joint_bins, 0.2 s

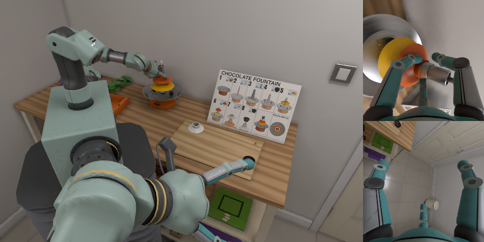R joints 95 116 -35 135 -88 92 -126, 258 -404 446, 80 19 -57, 46 -81 36, 142, tips 0 -82 147, 71 41 147, -71 41 147. L joints 64 101 -75 122 57 -77 -52, 399 649 203, 54 58 -61, 13 66 74, 48, tips 0 28 147, 12 -5 148, -46 -28 149. Torso joints 412. Camera 103 -636 820, 26 76 -59, 95 -32 0

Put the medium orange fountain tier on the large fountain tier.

128 128 128 128 128 128 128 255 128 128 128 128 128 128 128 128 128 130 141 129 154 131 118 138 86 128 128 128 128 128 128 127 128 127 128
